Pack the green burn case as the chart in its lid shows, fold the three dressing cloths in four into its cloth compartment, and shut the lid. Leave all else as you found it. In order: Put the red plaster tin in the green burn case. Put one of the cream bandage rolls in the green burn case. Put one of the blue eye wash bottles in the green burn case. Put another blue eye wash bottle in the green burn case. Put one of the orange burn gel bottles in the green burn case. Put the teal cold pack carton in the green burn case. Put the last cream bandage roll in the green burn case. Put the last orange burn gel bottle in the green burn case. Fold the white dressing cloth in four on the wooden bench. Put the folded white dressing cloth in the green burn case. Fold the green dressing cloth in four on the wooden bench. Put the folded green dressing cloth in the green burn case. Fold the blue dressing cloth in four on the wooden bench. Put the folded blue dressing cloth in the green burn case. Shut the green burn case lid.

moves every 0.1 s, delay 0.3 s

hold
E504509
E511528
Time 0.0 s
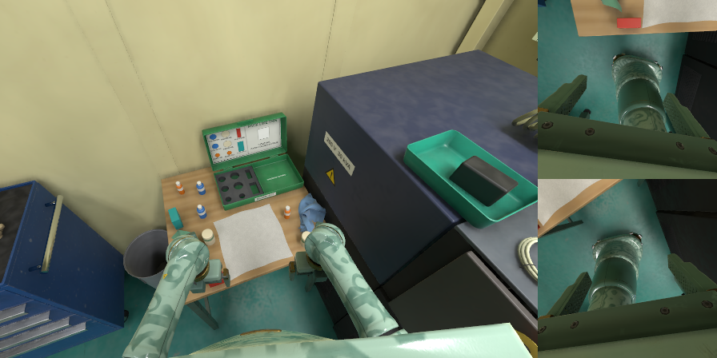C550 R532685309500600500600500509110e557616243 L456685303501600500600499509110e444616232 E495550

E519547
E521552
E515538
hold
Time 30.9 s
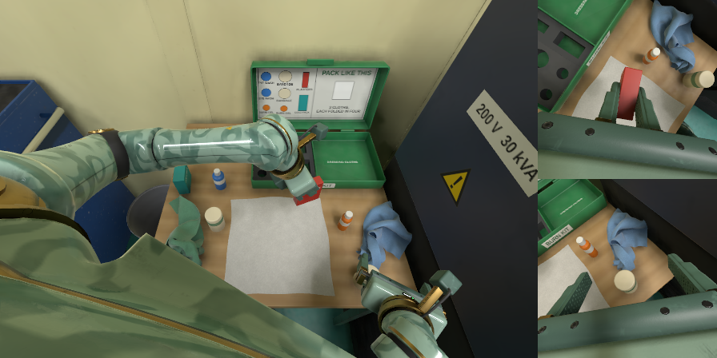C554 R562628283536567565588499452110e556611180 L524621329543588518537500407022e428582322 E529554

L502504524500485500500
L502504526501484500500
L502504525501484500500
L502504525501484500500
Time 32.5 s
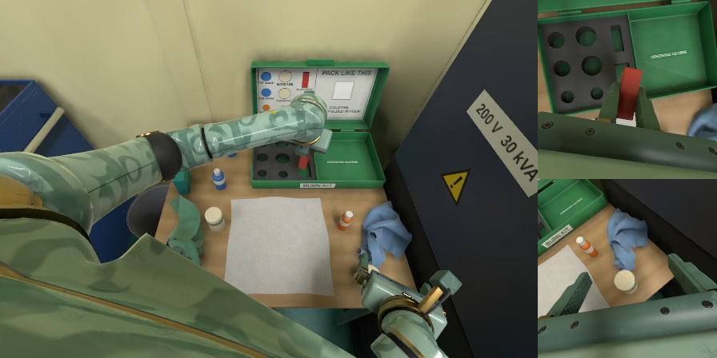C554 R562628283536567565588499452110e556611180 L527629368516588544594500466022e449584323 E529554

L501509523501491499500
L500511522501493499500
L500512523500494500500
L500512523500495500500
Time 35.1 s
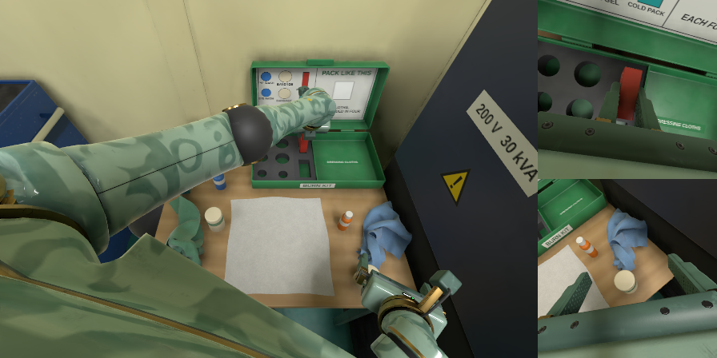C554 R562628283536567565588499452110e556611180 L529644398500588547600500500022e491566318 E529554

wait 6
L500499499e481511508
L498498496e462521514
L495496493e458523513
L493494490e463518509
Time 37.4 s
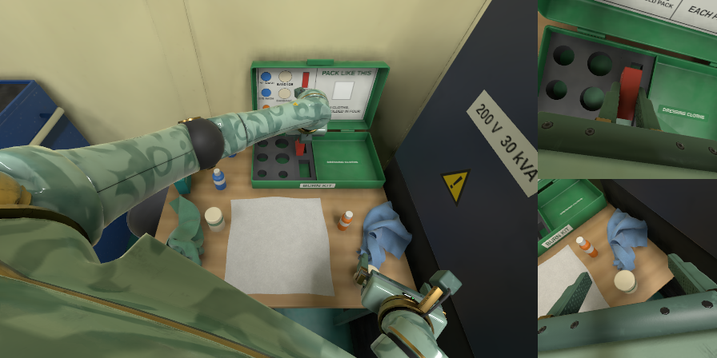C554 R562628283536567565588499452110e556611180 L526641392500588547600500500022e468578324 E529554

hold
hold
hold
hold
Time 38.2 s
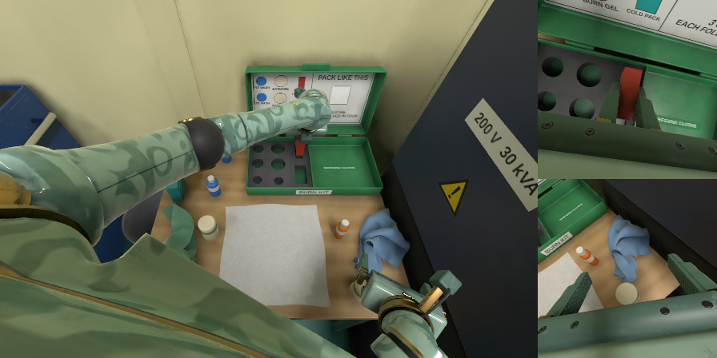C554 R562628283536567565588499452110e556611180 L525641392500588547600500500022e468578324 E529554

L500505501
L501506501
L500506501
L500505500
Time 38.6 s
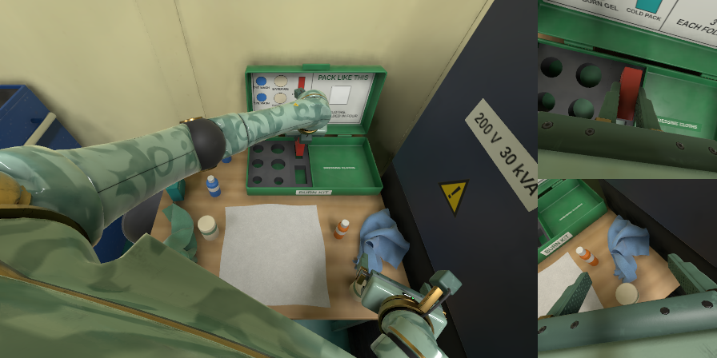C554 R562628283536567565588499452110e556611180 L525642392500588547600500500022e469577324 E529554

L500505500
L500505499
L500504500
L500503499
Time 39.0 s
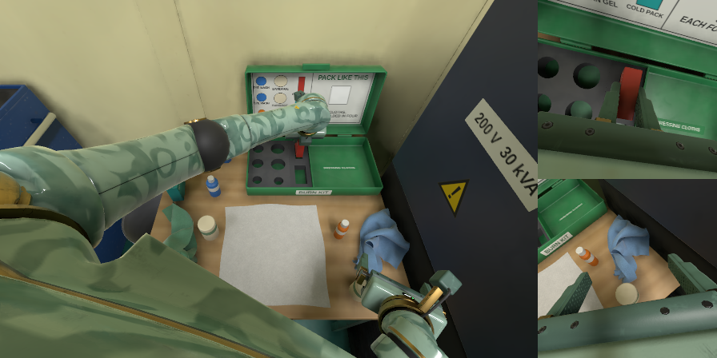C554 R562628283536567565588499452110e556611180 L526645392500588547600500500022e471577323 E529554

L500501500
hold
L499500500
hold
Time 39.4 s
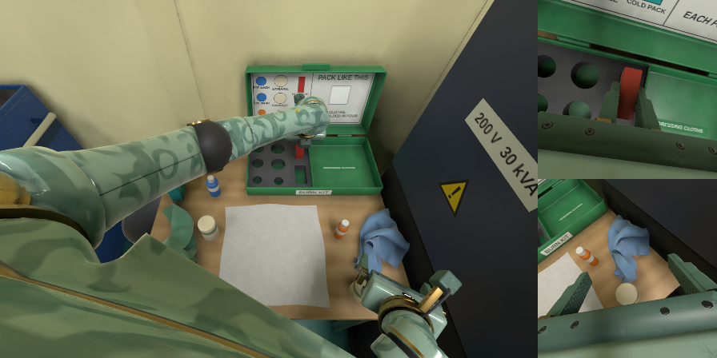C554 R562628283536567565588499452110e556611180 L526647392500588547600500500022e472578322 E529554

hold
L500500500
L500501500
L500503500
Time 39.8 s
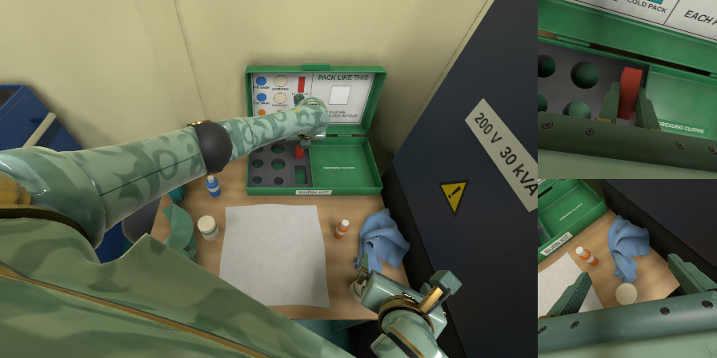C554 R562628283536567565588499452110e556611180 L526647392500588547600500500022e472578322 E529554

L500504499
L500506499
L500507499
L500506500
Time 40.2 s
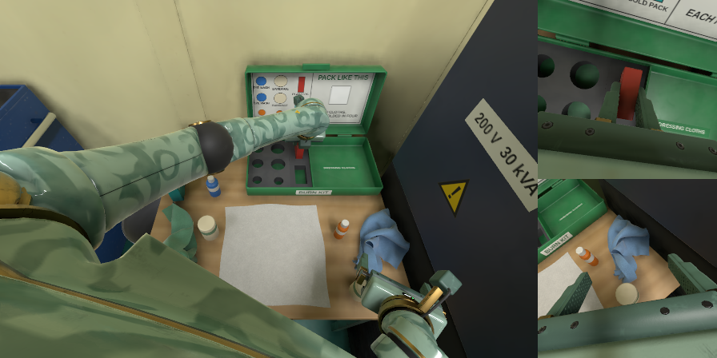C554 R562628283536567565588499452110e556611180 L526648392500588547600500500022e473578322 E529554

L500505500
L500503500
L500502499
hold
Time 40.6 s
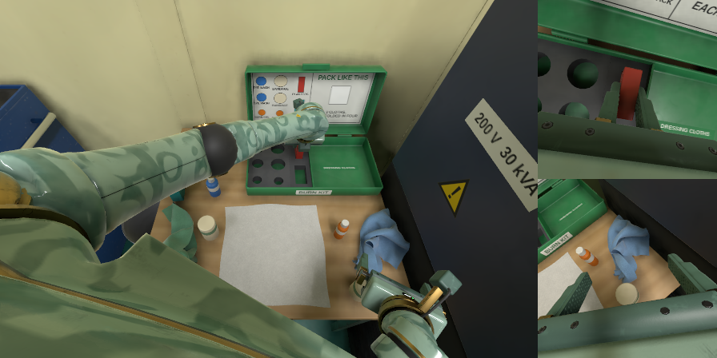C554 R562628283536567565588499452110e556611180 L526651392500588547600500500022e474578321 E529554

hold
hold
L500500500500500500512
hold
hold
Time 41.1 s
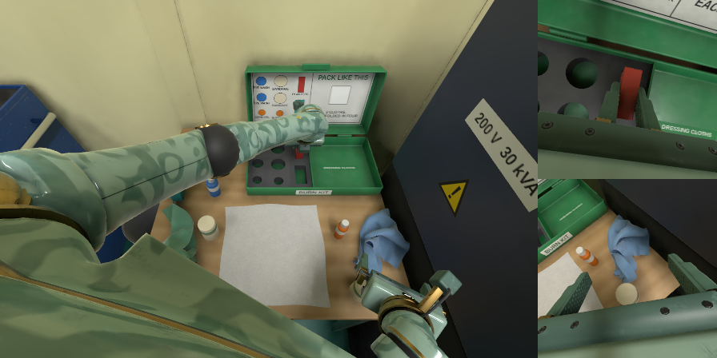C554 R562628283536567565588499452110e556611180 L526652392500588547600500500022e475578321 E529554

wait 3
L500496499
L500492498
L499487497
L499484495500500500508
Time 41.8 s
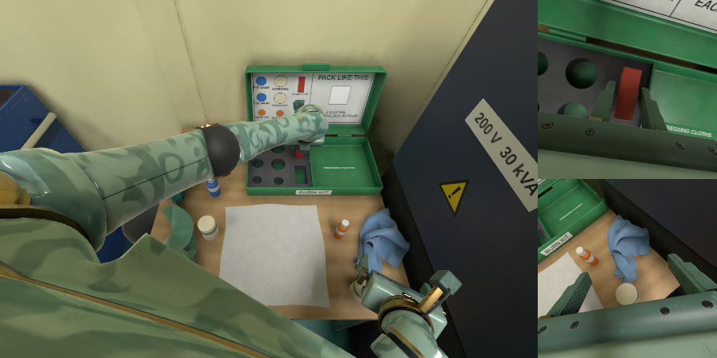C554 R562628283536567565588499452110e556611180 L526652392500588547600500500034e476578321 E529554

L498480491
L495478488500500500515
L489477483
L484479477500500500504e465507503
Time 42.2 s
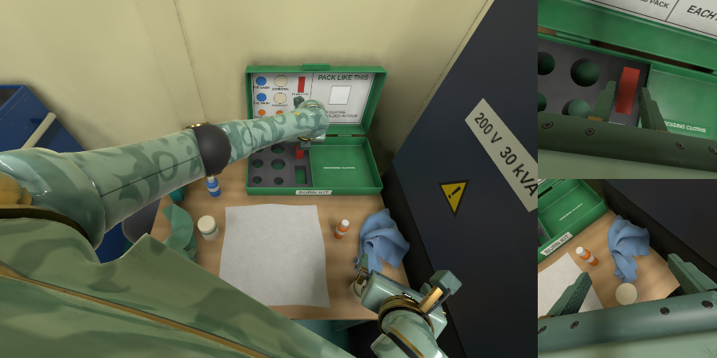C554 R562628283536567565588499452110e556611180 L526646391500588547600500500042e468580323 E529554

L480482471e462507501
L477486468500501501500
L474491467499503501500
L472494468499504501505
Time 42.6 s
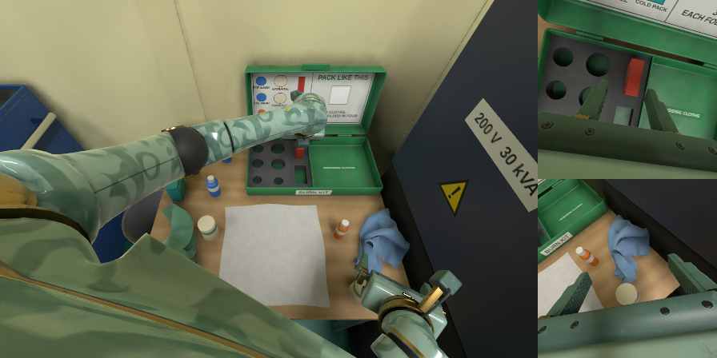C554 R562628283536567565588500452110e556611180 L522638384501588547600499500053e458582324 E529554

L470498468499504500500
L470500468500505500503
L469501467500505501500
L469501467499506501500e461495492
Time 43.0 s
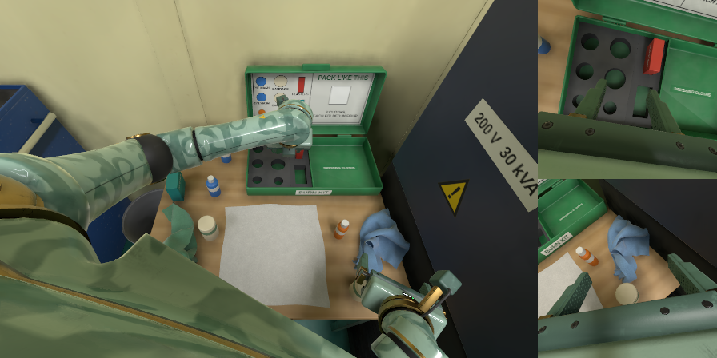C554 R562628283536567565588500452110e556611180 L511634371502588547600500496058e441585322 E529554

L469502467499506501500
L469502468499506500505
L470502468499505500500
L470502468499505501500
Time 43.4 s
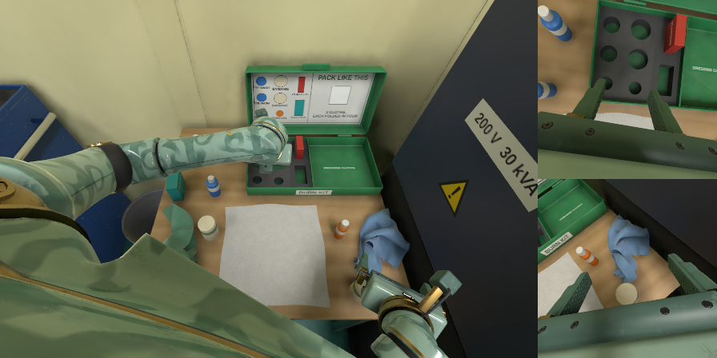C554 R562628283536567565588499452110e556611180 L499633357506588547599500488061e424586318 E529554

L469502467500506501500
L469502467500506500505
L469502467499506500500
L469501467499506500500
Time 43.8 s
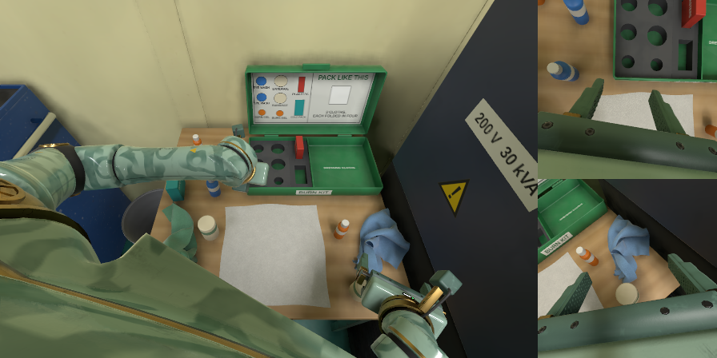C554 R562628283536567565588499452110e556611180 L486634344509588546598500480066e409581313 E529554

L470502468500506501500
L471503469500505500500
L472506472500504500500
L474509476500503500500
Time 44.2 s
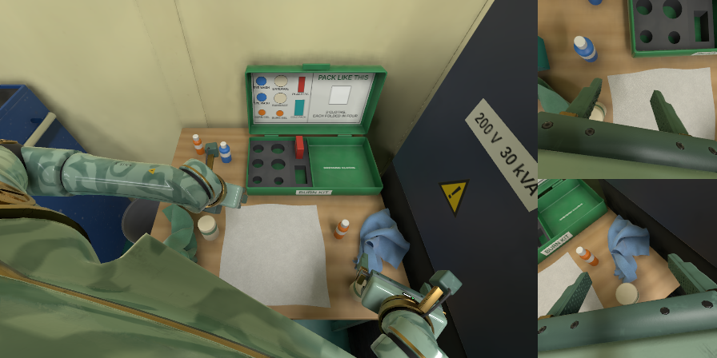C554 R562628283536567565588499452110e556611180 L473634330513588545596500472071e394573307 E529554

L478513481
L483513486500501500500
L488511490
L492507494
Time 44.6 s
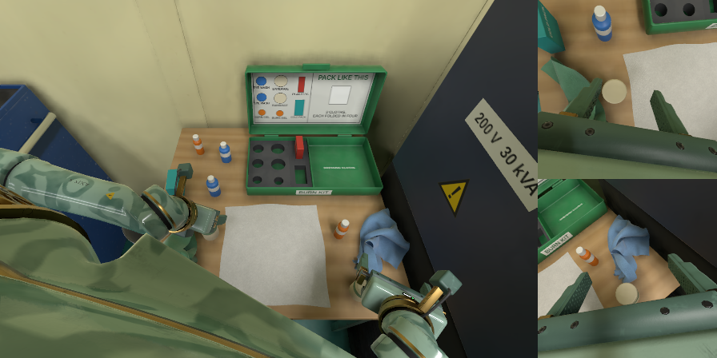C554 R562628283536567565588499452110e556611180 L462636318516588545594500466071e385562302 E529554

hold
L499501499
L500500500
hold
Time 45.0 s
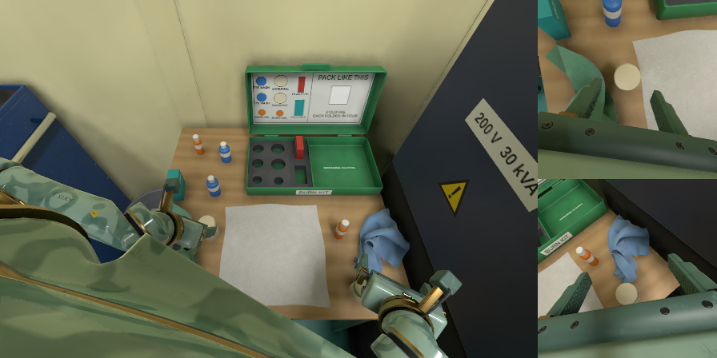C554 R562628283536567565588499452110e556611180 L456641314517588544594500465071e383560300 E529554

hold
L501502501
L501504503
L502508505
L503511507
L503514508
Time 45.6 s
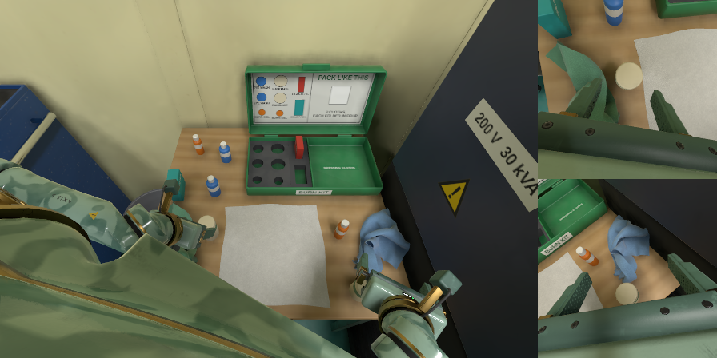C554 R562628283536567565588499452110e556611180 L456642314516588544594500465071e383560300 E529554

L503516509499500500500e506509503
L503516509e506508504
L504513508
L502509505
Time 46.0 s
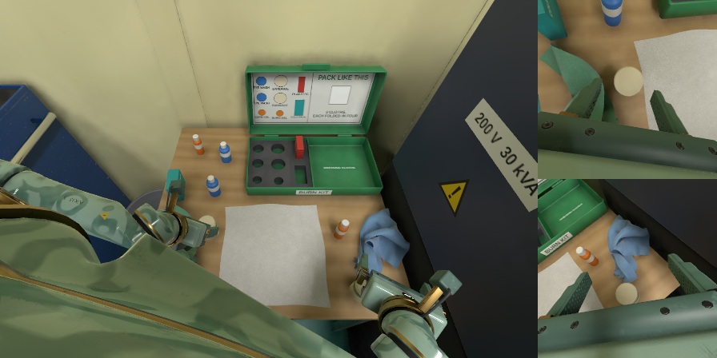C554 R562628283536567565588499452110e556611180 L457646317516588544594500465071e384563300 E529554

L501505502
L500503501
hold
L500500500
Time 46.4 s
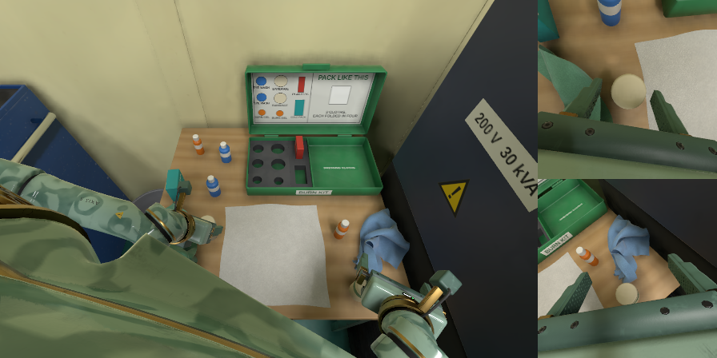C554 R562628283536567565588499452110e556611180 L458652320516588544594500465071e386567301 E529554

hold
L500499500500500500495
hold
hold
L500500500500500500495
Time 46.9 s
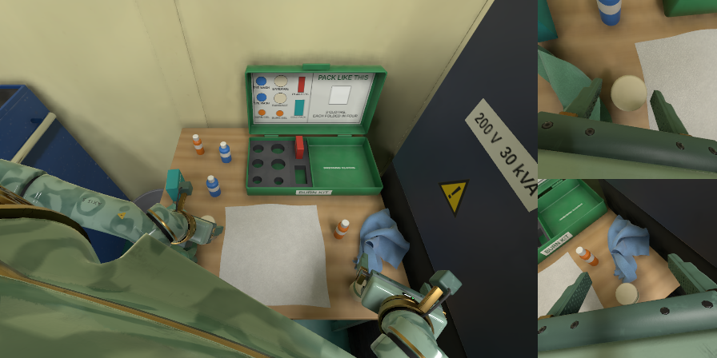C554 R562628283536567565588499452110e556611180 L458653320516588544594500465071e387567301 E529554

hold
L500500500500500500495
hold
L500499499500500500495
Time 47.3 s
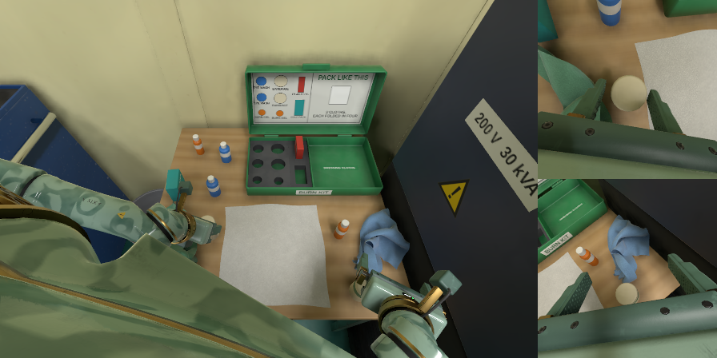C554 R562628283536567565588499452110e556611180 L458653320516588544594500465061e387567301 E529554

hold
L500500500500500500495
L500500500
L500500500500500500495
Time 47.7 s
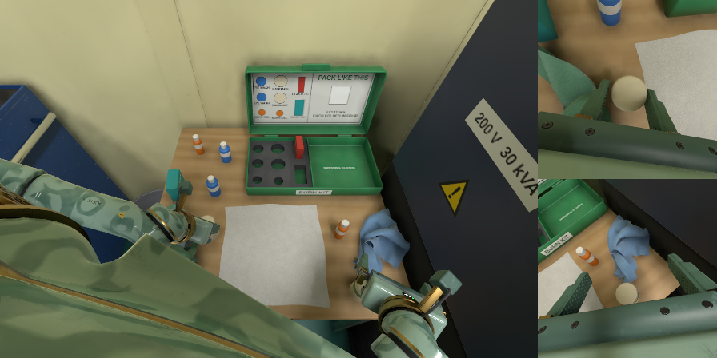C554 R562628283536567565588499452110e556611180 L458653320516588544594500465051e387567301 E529554

hold
hold
L500500500500500501495
hold
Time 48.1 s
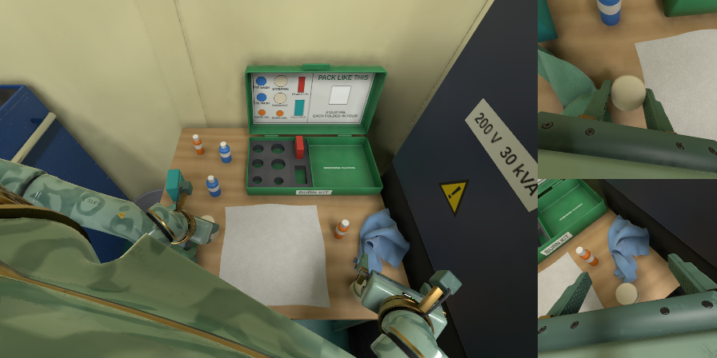C554 R562628283536567565588499452110e556611180 L458653320517588544594500465044e387567301 E529554

L500500500500500500505
hold
hold
L500496500
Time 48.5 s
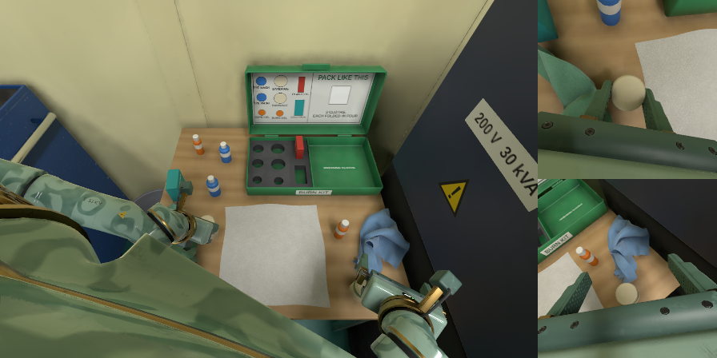C554 R562628283536567565588499452110e556611180 L458653320516589544594500465043e387567301 E529554

L501492501
L502487502
L503482502
L505477504
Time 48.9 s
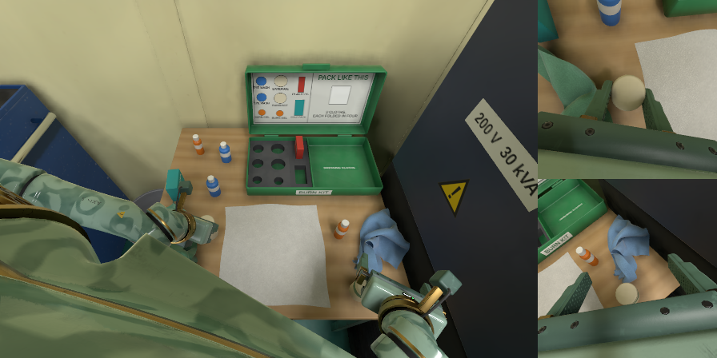C554 R562628283536567565588499452110e556611180 L458652320516589543594500465043e387567301 E529554

L508475507500499500500
L514475513500498500500
L519475518500496500500
L524477523500495500500
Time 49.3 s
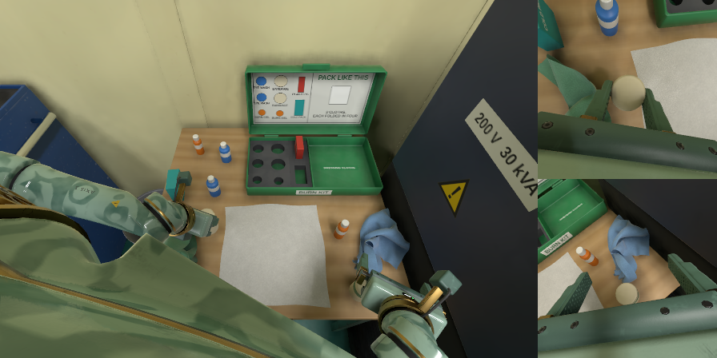C554 R562628283536567565588499452110e556611180 L460644322516589543594500465043e386564302 E529554

L528478527501495500500
L530480529501495500500
L530481529500494500500
L529485532500495500500e530515518
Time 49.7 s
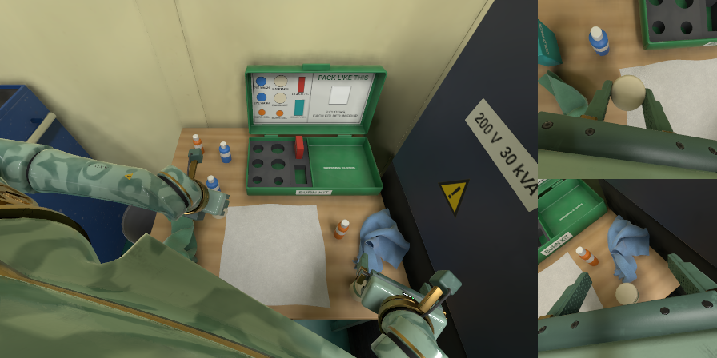C554 R562628283536567565588499452110e556611180 L470633331513589545596500471043e392568307 E529554

L527490534501497500500
L525495537
L524499538501499499500
L524501539
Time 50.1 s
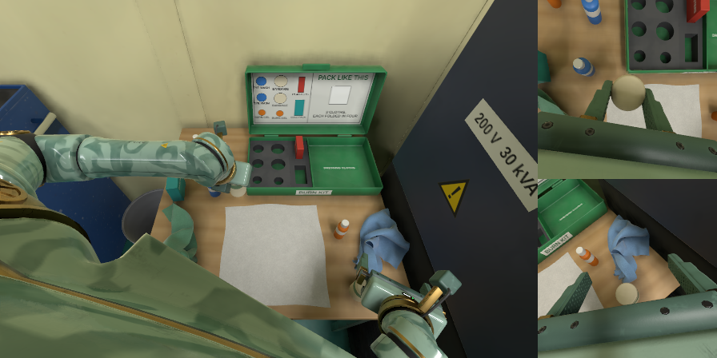C554 R562628283536567565588499452110e556611180 L480627343510589545597500477043e401574312 E529554

L524503539
L523503540500500500500
L523503540
L522504539
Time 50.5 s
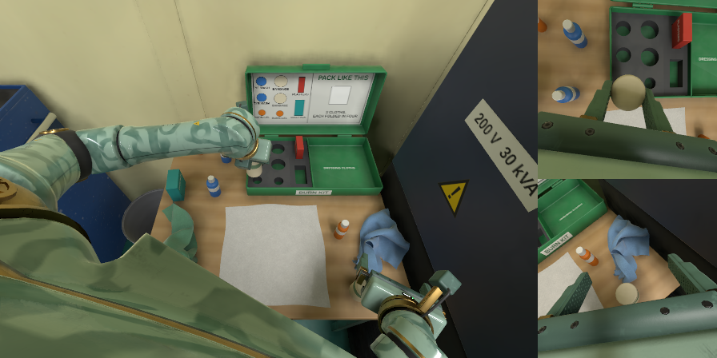C554 R562629283536567565588499452110e556611180 L491627359510588546598500479043e413578318 E529554

L521505537
L517508534
L513511530
L509514525
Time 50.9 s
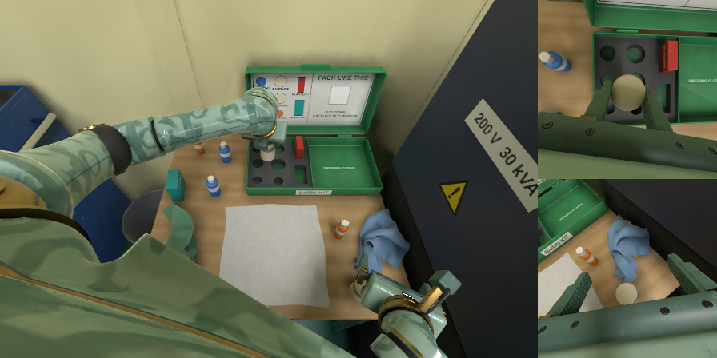C554 R562629283536567565588499452110e556611180 L500629375510589545598500479043e426580322 E529554

L507515522
L506515519
L504513517
L502510512
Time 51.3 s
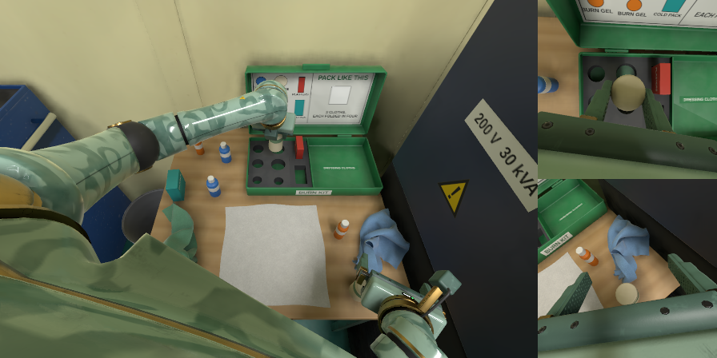C554 R562629283536567565588499452110e556611180 L506634387510589545598500479043e437580325 E529554

L501506507
L500503503
hold
L499500500
